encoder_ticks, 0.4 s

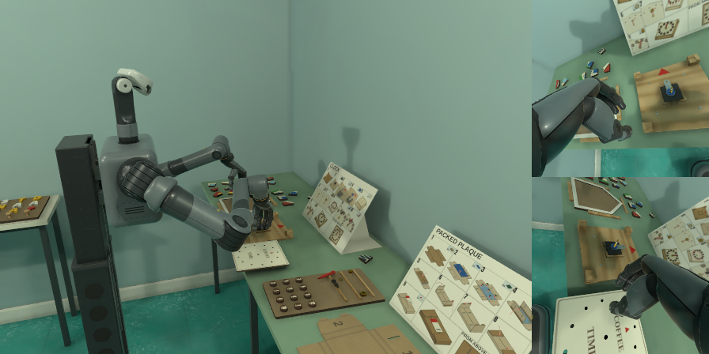R joints 50 28 -61 102 51 -71 30, 502 78 116, -23 -7 -97, 65 73 -21, 31, tips 17 23 124, 26 70 125, 6 71 125, -15 72 121. L joints 1 51 1 124 42 -93 47, 487 371 183, -19 -16 -97, -91 -35 24, 34, tips 17 -20 124, 26 -70 125, 6 -71 125, -15 -71 121. Torso joints 707. Base. Camera 93 -1359 830, 28 90 -32, 95 -30 -2
2612,2365,1350,3211,2623,1237,2389,31,17,23,124,26,70,125,6,71,125,-15,72,121,2054,2630,2064,3454,2528,991,2581,34,17,-20,124,26,-70,125,6,-71,125,-15,-71,121,707,0,0,2048

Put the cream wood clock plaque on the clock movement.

2575,2377,1367,3253,2532,1076,2732,26,17,26,124,26,68,125,6,68,124,-15,68,121,2163,2562,1937,3430,2480,861,2812,26,17,-28,123,25,-66,124,6,-69,125,-15,-68,121,707,0,0,2048
